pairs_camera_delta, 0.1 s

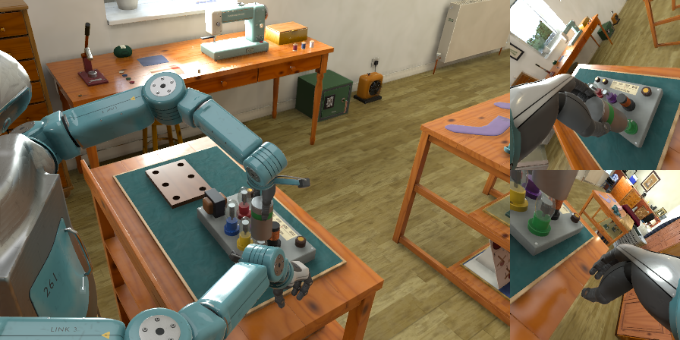R 80 297 1014, -3 83 56, 76 -35 55, 32, tips 15 23 125, 21 70 126, 4 70 126. L 20 90 1069, -3 83 56, 10 56 -82, 47, tips 15 -15 124, 22 -76 125, 4 -77 125. Base. Camera 915, 3 -83 -56

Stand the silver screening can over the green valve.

R: position x=+0 y=+0 z=+0 grip=+1 thumb thumb_x=+0 thumb_y=+0 thumb_z=+0 index index_x=+0 index_y=+1 index_z=+0 middle middle_x=+0 middle_y=-1 middle_z=+0 | L: position x=+0 y=+7 z=+4 grip=-14 thumb thumb_x=+1 thumb_y=-16 thumb_z=-2 index index_x=-1 index_y=+9 index_z=-1 middle middle_x=+0 middle_y=+6 middle_z=-1
